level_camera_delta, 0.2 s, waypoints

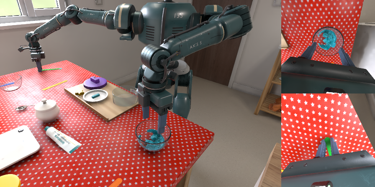R -668 431 1072, -6 100 -2, -36 0 93, 16. L 40 347 426, 1 100 0, 51 -1 -86, 74. Base. Camera 1196, 0 50 87, 100 0 0

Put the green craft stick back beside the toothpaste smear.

R500502500500500500484 L500500500 B500500500
